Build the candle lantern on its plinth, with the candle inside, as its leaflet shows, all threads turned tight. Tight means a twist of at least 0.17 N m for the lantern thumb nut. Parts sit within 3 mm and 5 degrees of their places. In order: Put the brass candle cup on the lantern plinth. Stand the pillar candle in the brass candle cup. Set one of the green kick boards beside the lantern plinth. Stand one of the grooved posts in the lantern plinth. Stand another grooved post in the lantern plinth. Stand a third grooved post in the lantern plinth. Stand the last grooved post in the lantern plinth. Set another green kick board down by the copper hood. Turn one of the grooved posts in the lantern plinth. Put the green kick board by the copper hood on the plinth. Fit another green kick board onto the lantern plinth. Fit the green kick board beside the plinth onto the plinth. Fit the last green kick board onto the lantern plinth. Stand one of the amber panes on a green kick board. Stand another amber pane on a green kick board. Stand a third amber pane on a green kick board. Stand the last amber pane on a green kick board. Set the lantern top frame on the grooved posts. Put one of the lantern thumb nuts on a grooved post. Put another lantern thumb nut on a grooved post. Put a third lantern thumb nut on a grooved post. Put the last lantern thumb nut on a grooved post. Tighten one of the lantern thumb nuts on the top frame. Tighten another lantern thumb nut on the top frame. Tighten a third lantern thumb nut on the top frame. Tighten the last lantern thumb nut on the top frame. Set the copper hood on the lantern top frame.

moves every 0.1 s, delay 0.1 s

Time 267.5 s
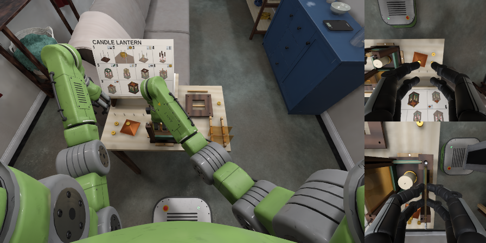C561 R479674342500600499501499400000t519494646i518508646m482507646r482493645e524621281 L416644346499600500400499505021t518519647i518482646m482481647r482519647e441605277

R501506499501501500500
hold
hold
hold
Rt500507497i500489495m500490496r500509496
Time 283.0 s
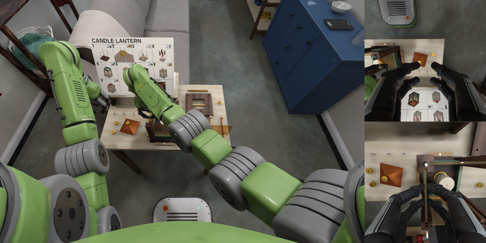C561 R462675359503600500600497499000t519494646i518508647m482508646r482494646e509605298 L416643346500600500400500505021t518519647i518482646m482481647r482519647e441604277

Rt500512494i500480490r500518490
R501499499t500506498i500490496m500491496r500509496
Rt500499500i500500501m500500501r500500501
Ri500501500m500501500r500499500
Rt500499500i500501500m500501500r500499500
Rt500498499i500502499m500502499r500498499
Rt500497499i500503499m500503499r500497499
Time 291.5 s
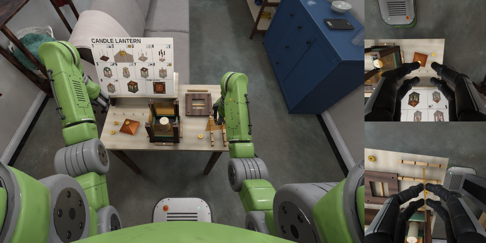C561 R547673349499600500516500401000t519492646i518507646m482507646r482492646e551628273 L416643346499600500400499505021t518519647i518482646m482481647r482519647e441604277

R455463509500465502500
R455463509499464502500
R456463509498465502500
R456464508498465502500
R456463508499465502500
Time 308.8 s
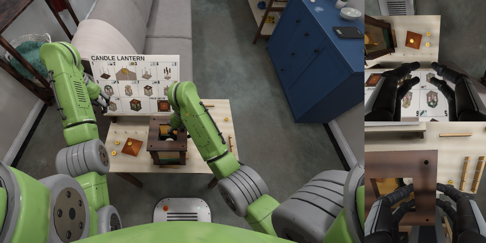C561 R503662326499600500600501499038t519473646i518527646m482527646r482472646e541616261 L416644346500600500400500505021t518519647i518482646m482481647r482519647e441605277

R500505498
R501508498
R501506499
hold
hold
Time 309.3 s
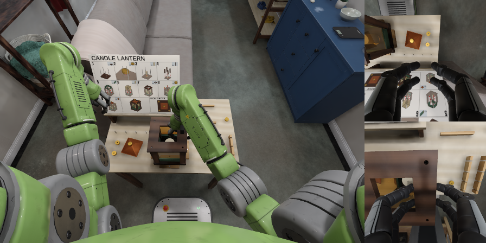C561 R503666326499600499600501499038t519473646i518527646m482527646r482472646e541618261 L416644346500600500400500505021t518519647i518482646m482481647r482519647e441605277

hold
R501508498
R501516498
R501513499
hold
hold
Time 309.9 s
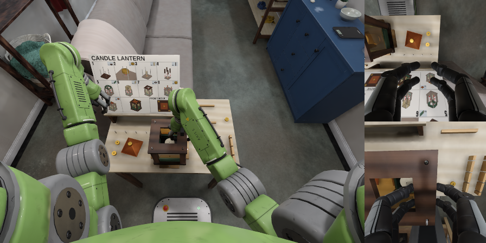C561 R503670326499600499600501499038t519473646i518527646m482527646r482473646e542620261 L416644346500600500400500505021t518519647i518482646m482481647r482519647e441605277

R501501499t500518494i500474491m500475491r500526491
Rt500506498i500491498m500491498r500509498
Rt500499500i500501500m500501500r500499500
Rt500499500i500501500m500501500r500499500
Rt500499500i500501500m500501500r500499500
Rt500498500i500501500m500502500r500498500
Rt500495500i500505500m500505500r500495500
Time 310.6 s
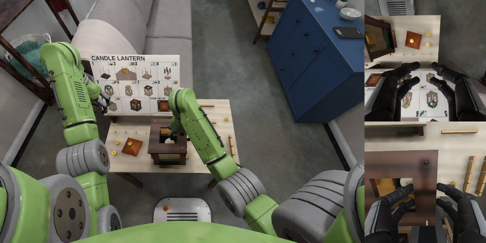C560 R503670326499600499600501499043t519470646i518530646m482530646r482470646e542620261 L416644346500600500400500505021t518519647i518482646m482481647r482519647e441605277

Rt500494500i500507500m500506500r500494500
Rt500496500i500505500r500496500
hold
Rt500500501
Rm500500501
hold
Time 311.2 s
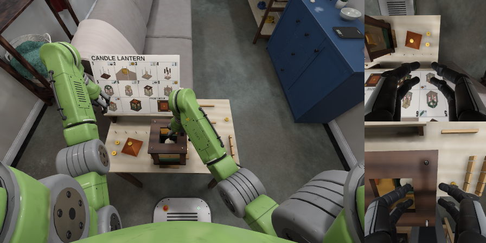C561 R503670326499600499600501499055t519465647i518535646m482536646r482465646e542620261 L416644346500600500400500505021t518519647i518482646m482481647r482519647e441605277

hold
R501496498
R503482497500501500500
R508469495500502500500
R524472488500504500500e510492489
R540485480500505499500e517502477
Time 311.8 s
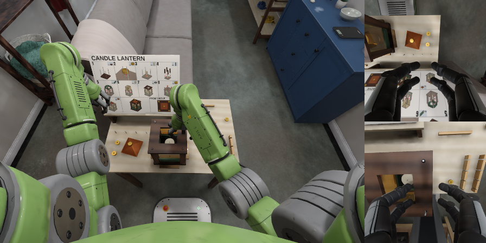C561 R505662325499600500600501497054t519465647i518535646m482535647r482465646e542617260 L416644346500600500400500505021t518519647i518482646m482481647r482519647e441605277

R550500475499505499500
R552512474499506499500
R550523475499506499500
R545533477499506499500
R532544483499506499500
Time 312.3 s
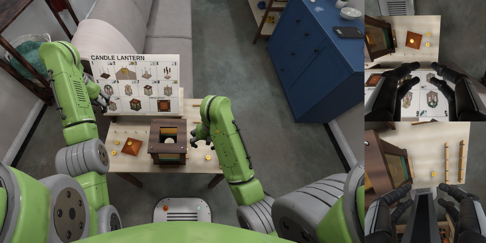C560 R529666314499600500599501487054t519465647i518536646m482535647r482465646e552620244 L416643346500600500400500505021t518519647i518482646m482481647r482519647e441605278

R520553489500506499500
R509558495500506499500
R503558498500506499500
R501551499501505499500
R500541498501503500500
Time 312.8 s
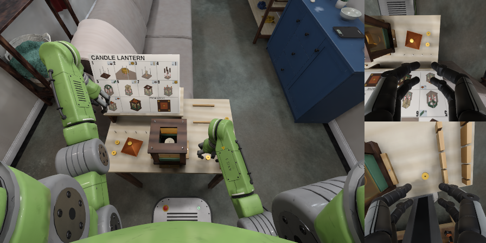C560 R536693310500600498597499477055t519465647i518536646m482535647r482465646e554630236 L416643346500600500400500505021t518519647i518482646m482481647r482519647e441605278

R500523498501502500500
hold
R500500499
hold
Rt500503500i500498501m500497500r500502501
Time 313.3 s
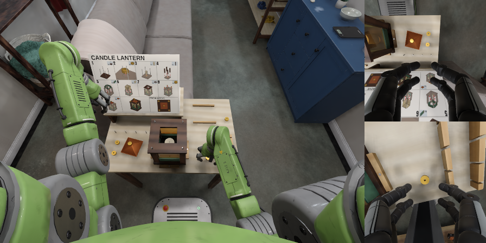C560 R536702310500600499597499474055t519465647i518536646m482535647r482465646e554634235 L416643346500600500400500505021t518519647i518482646m482481647r482519647e441605278

Rt500505500i500492501m500495500r500508501
Rt500505499i500490500m500495499r500505500
Rt500506500i500495500m500494500r500505500
Rt500505500i500496500m500495500r500505500
Rt500504500i500498500m500495500r500504500
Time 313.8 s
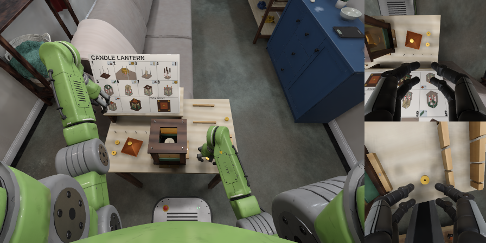C560 R536702310500600499597499475040t519472647i518528647m482529647r482471647e554634235 L416643346500600500400500505021t518519647i518482646m482481647r482519647e441605278

Rt500504499i500491498m500493498r500508498
Rt500501500i500499500m500498500r500501500
hold
hold
R501502499
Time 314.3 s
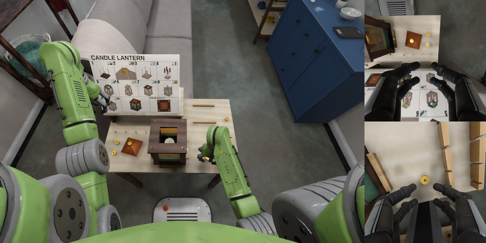C560 R536702310500600499597499475034t519475647i518525647m482525646r482475647e554634235 L416643346500600500400500505021t518519647i518482646m482481647r482519647e441605278

R501512500
R501523500
R501527500
R500524499
R500515499
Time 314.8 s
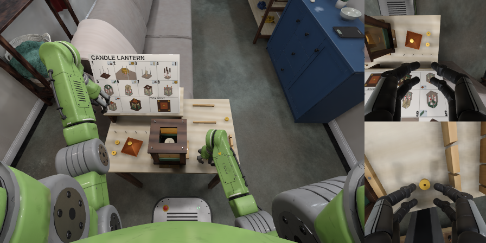C560 R536711310500600499597499474035t519475647i518525647m482525647r482475647e554636236 L416643346500600500400500505021t518519647i518482646m482481647r482519647e441605278

hold
hold
hold
R499500500500513500500t500506500i500494500m500494500r500506500
R497500501500524500500t500511500i500488500m500489500r500512500
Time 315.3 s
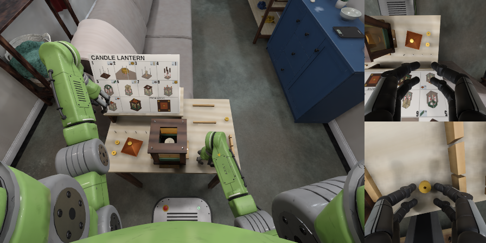C560 R536714310500600499596499473034t519475647i518525647m482525647r482475647e554637236 L416643346500600500400500505021t518519647i518482646m482481647r482519647e441605278

R498499501501519500500t500512500i500488500m500488500r500512500
Rt500503499i500494498m500494498r500506498
R500500499500501500500t500506497i500489495m500492496r500508496
Rt500510495i500483492m500488494r500512494
Rt500512495
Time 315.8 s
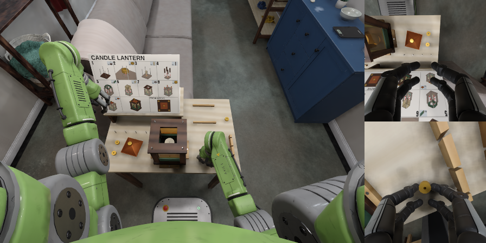C560 R535714310500600499588499453020t519482647i518517646m482512644r482489644e554638237 L416643346500600500400500505021t518519647i518482646m482481647r482519647e441605278

R500498499t500513495i500484494m500492497r500508497
R500490499
R501482499
R501485499
hold
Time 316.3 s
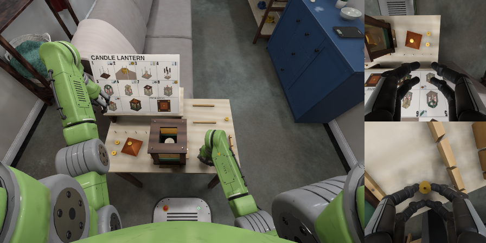C560 R535709310500600500588500453019t519482646i518517646m482506642r482494642e554637236 L416643346500600500400500505021t518519647i518482646m482481647r482519647e441605277

hold
hold
hold
R500484499500493500500
R500467499500486500500
R500453499500480500500
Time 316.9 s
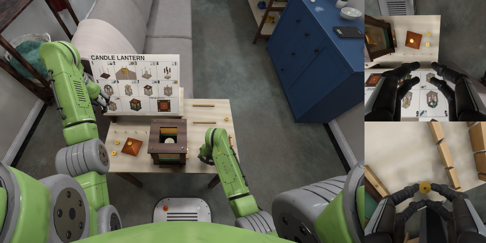C561 R535704310500600499591500459019t519482646i518517646m482506642r482494642e554636236 L416643346500600500400500505021t518519647i518482646m482481647r482519647e441605277

R499447499500477500500
R495444499500475500500
R490446498499475500500
R479450497499475500500
R469454496499475500500
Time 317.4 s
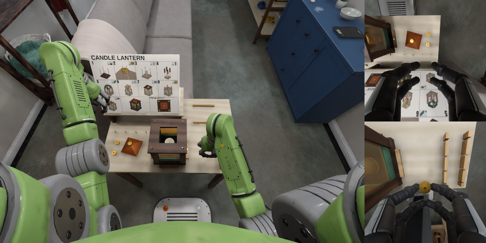C560 R533678310500600500600500499019t519482646i518517646m482506642r482494642e554627236 L416643346500600500400500505021t518519647i518482646m482481647r482519647e441605278

R462460494499475500500
R457464493499475500500e493483518
R456471493500477500500e490490519
R458480493500480501500
R470494494499485501500
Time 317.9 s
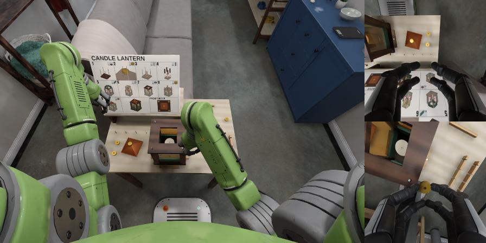C560 R512660307501600500591499540019t519482646i518517646m482506642r482494642e552619244 L416644346499600500400499505021t518519647i518482646m482481647r482519647e441605278

R484504497499491501500
R495507498
hold
hold
hold
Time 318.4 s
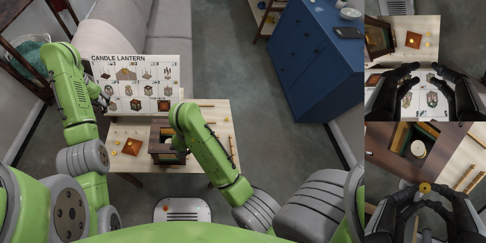C561 R505661306500600499586500551019t519482646i518517646m482506642r482494642e549619247 L416644346500600500400500505021t518519647i518482646m482481647r482519647e441605277

hold
R501501500500499499500
R501505500
R500508499500500500500
R500507499
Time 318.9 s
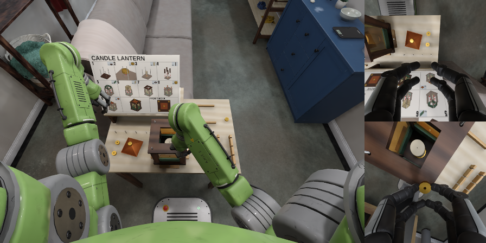C560 R506663306501600499586499551019t519482646i518517646m482506642r482494642e549619247 L416644346500600500400500505021t518519647i518482646m482481647r482519647e441605278

hold
hold
hold
R501502499
R501504499
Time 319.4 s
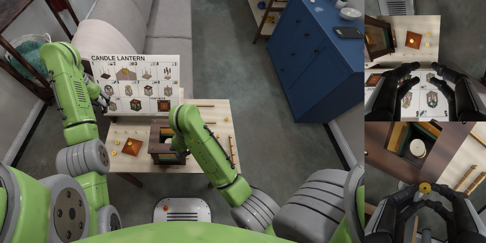C560 R505664306501600499586500551019t519482646i518517646m482506642r482494642e549620247 L416644346500600500400500505021t518519647i518482646m482481647r482519647e441605278

R500503498500504500500
R500501498500510500500
R498500498500521500500
R496500498500533500500
R494500499500546500500e497505504
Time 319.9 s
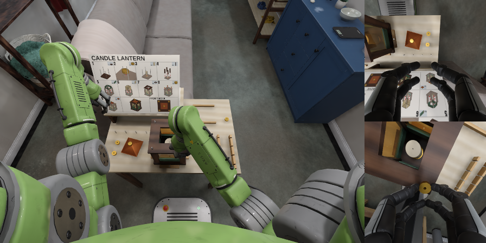C560 R504665306501600499595500532019t518483646i518517646m482506642r482494642e549622247 L416644346500600500400500505021t518519647i518482646m482481647r482519647e441605278

R493500500500554500500e496501504
R493500501500558500500e496500505
R493500503500559500500e495501506
R494500505500560500500e495502506
R495500506500560500500e495502506
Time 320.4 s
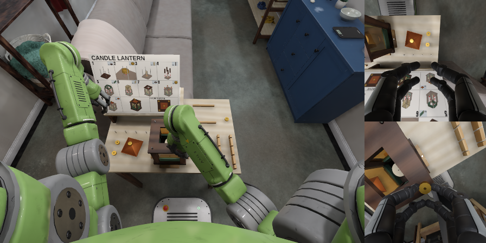C560 R500665307499600499579500439019t518483646i518518646m482506642r482494642e547623249 L416643347500600500400500505021t518519647i518482646m482481647r482519647e441605278

R497500507500559500500
R499500508500559500500e495503506
R501500508500559500500e497500505
R503500508500559500500e497501505 Le500499500
R505500507500559500500e498503504 Le500498500
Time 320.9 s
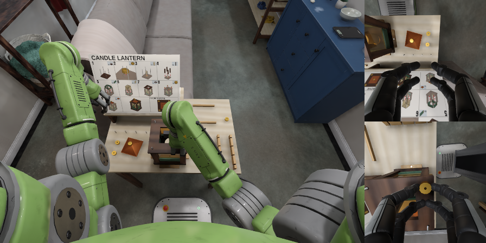C560 R499665311499600499485499401019t518483646i518518646m482506642r482494642e545624252 L416643346500600500400500505021t518519647i518482646m482481647r482519647e441605278

R506500507501559500500e499501503
R508500506501560500500e500501501 Le500498500
R509500504500560500500e501502501 Le500498500
R509500502500559500500e501501500
R510500500500559500500e502499498
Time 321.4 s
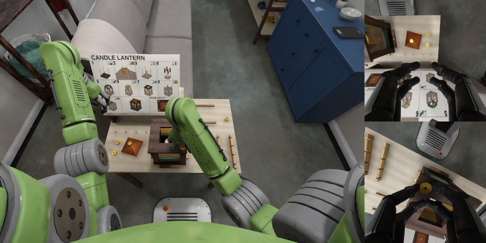C560 R502664314499600501406500466019t518484646i518518646m482506642r482494642e545625253 L416643346500600500400500505021t518519647i518482646m482481647r482519647e441604277

R510499498500559500500e503499497
R509499497500559500500e503499496
R509500495500559500500e504499495
R508500493500559500500e504499495
R506500492500559500500e504500495
